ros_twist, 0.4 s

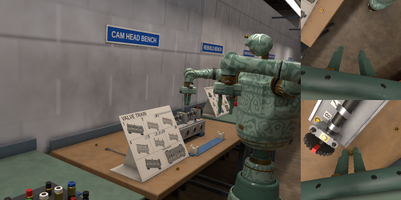R 369 -403 210, 0 0 -100, 99 16 0, 12. L 433 363 316, 0 0 -100, -97 26 0, 36. Base. Camera 943 1445 534, -16 -97 -16, -99 15 6

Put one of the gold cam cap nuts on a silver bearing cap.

right_twist: {linear: {x: -0.094, y: 0.032, z: 0.007}, angular: {x: 0.00, y: -0.01, z: 1.01}}
right_gripper: {position: 0.000}
left_twist: {linear: {x: 0.000, y: 0.000, z: 0.000}, angular: {x: 0.00, y: 0.00, z: 0.00}}
left_gripper: {position: 0.036}
cmd_vel: {linear: {x: 0.000, y: 0.000}, angular: {z: 0.000}}
